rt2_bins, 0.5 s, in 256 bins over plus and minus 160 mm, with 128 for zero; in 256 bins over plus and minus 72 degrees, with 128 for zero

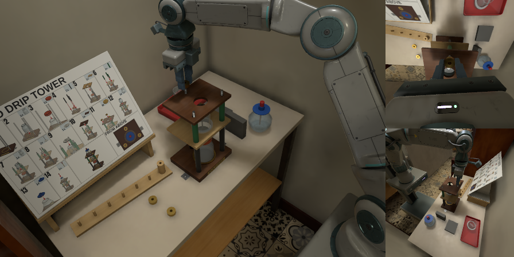R 656 7 308, 0 0 -100, 19 -98 0, 25. Camera 88 473 844, 54 -46 -70, -69 -72 -7

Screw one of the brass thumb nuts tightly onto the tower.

0 128 128 123 128 128 128 254
